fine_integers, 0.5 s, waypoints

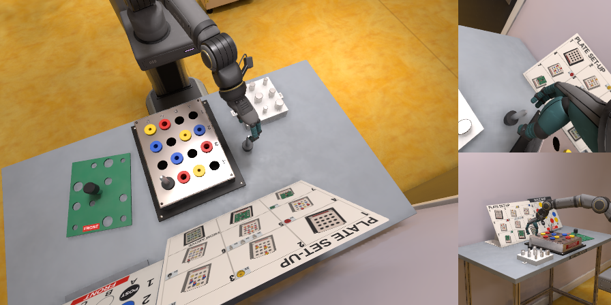R 668 138 103, 0 0 -100, 98 19 0, 46, tips 13 10 104, 18 69 105, 3 69 106. Base. Camera 925 -18 660, -35 13 -93, 39 92 -1
66782,13789,10277,-19999,-24217,44,4582,1275,1021,10441,1783,6863,10534,340,6862,10561,0,0,0

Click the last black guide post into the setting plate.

68151,13885,7602,-19891,-24400,-9,4604,1280,1007,10441,1779,6882,10535,344,6868,10556,-9,-14,1
